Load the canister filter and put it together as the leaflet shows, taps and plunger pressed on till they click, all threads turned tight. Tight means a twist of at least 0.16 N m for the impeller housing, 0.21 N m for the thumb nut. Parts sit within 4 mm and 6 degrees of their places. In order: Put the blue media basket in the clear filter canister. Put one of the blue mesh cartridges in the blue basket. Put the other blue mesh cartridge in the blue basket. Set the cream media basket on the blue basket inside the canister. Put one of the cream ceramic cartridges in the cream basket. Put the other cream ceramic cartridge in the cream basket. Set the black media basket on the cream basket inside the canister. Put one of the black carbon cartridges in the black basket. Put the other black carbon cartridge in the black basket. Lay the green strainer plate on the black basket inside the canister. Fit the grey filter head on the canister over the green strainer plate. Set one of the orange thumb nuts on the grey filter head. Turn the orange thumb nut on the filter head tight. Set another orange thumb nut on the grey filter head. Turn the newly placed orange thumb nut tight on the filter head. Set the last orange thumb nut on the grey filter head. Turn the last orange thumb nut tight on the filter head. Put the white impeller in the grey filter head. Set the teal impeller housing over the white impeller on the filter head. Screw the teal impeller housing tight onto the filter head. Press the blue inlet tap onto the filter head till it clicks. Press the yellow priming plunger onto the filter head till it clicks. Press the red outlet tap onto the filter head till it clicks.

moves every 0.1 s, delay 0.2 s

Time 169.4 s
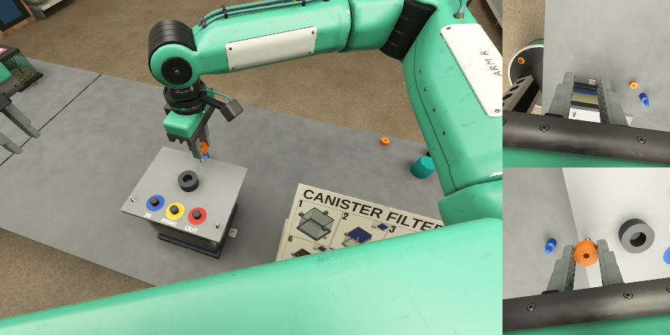C555 R472600334500600500468500405026e563540350 L398579323500600500531500595028e340537251

hold
hold
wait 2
R502500499
R503500499
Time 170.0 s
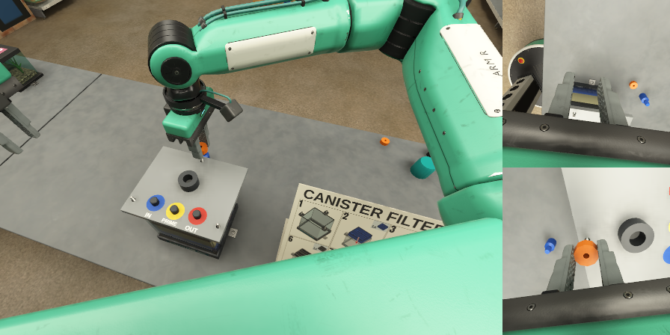C555 R471600334500600500468500405026e563540350 L398580323500600500531500595028e340537251

hold
hold
hold
R499503500
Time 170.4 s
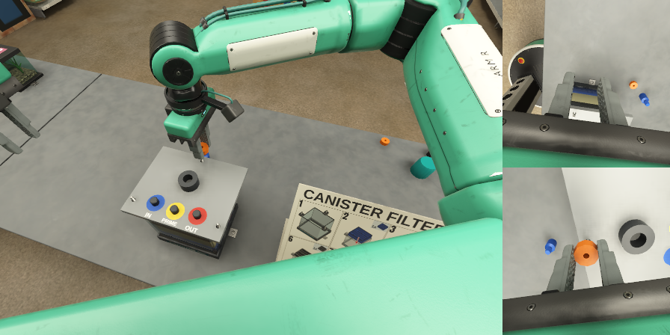C555 R472600334500600500468500405026e563540350 L398580323500600500531500595028e340537251

R496510501
R495514501
R498514500
R500510499
hold
